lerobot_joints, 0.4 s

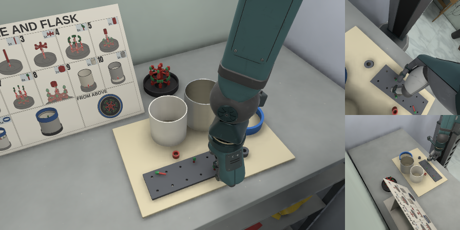R joints -35 51 122 6 -138, 391 189 50, 60 -8 -80, -79 10 -60, 8, tips 20 18 125, 20 42 115, 6 40 64. Torso joints 817. Base. Camera 131 447 573, 61 -34 -72, -50 -87 -1
{"j1.pos": -34.8, "j2.pos": 51.2, "j3.pos": 122.5, "j4.pos": 6.2, "j5.pos": -137.9, "grip.pos": 9, "thumb_x.pos": 20.5, "thumb_y.pos": 17.8, "thumb_z.pos": 124.7, "index_x.pos": 20.1, "index_y.pos": 41.8, "index_z.pos": 114.7, "middle_x.pos": 5.5, "middle_y.pos": 40.5, "middle_z.pos": 64.2, "t1.pos": 816.6, "forward.pos": 0.0, "left.pos": 0.0, "turn_left.pos": 0.0}

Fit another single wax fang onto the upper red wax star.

{"j1.pos": -35.0, "j2.pos": 53.4, "j3.pos": 122.3, "j4.pos": 4.3, "j5.pos": -142.4, "grip.pos": 9, "thumb_x.pos": 20.3, "thumb_y.pos": 17.2, "thumb_z.pos": 124.4, "index_x.pos": 20.1, "index_y.pos": 41.5, "index_z.pos": 114.3, "middle_x.pos": 5.5, "middle_y.pos": 40.5, "middle_z.pos": 64.3, "t1.pos": 816.7, "forward.pos": 0.2, "left.pos": 0.0, "turn_left.pos": 0.0}
